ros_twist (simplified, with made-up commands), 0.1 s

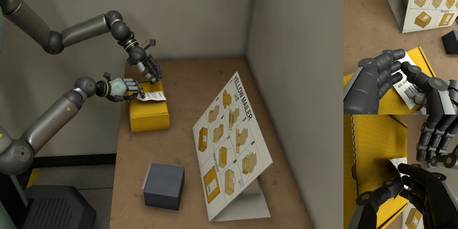R 550 178 119, 71 51 -49, 49 15 86, 0, tips 0 -5 144, 23 4 145, 0 7 148, -23 1 144. L 610 233 152, 59 -50 -63, -34 -86 37, 0, tips 0 9 145, 23 -2 146, 0 -6 148, -23 -2 146. Base. Camera 741 -887 942, -4 75 -66, 100 4 -2

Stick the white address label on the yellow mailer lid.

right_twist: {linear: {x: -0.002, y: -0.002, z: -0.003}, angular: {x: -0.09, y: 0.09, z: -0.03}}
right_gripper: {position: 0.000}
right_thumb: {thumb_x: 0.000, thumb_y: 0.000, thumb_z: 0.000}
right_index: {index_x: 0.000, index_y: 0.000, index_z: 0.000}
right_middle: {middle_x: 0.000, middle_y: 0.000, middle_z: 0.000}
right_ring: {ring_x: 0.000, ring_y: 0.000, ring_z: 0.000}
left_twist: {linear: {x: 0.032, y: -0.054, z: -0.020}, angular: {x: -0.09, y: 0.12, z: 0.08}}
left_gripper: {position: 0.000}
left_thumb: {thumb_x: 0.000, thumb_y: 0.000, thumb_z: 0.000}
left_index: {index_x: 0.000, index_y: 0.000, index_z: 0.000}
left_middle: {middle_x: 0.000, middle_y: 0.000, middle_z: 0.000}
left_ring: {ring_x: 0.000, ring_y: 0.000, ring_z: 0.000}
cmd_vel: {linear: {x: 0.000, y: 0.000}, angular: {z: 0.00}}
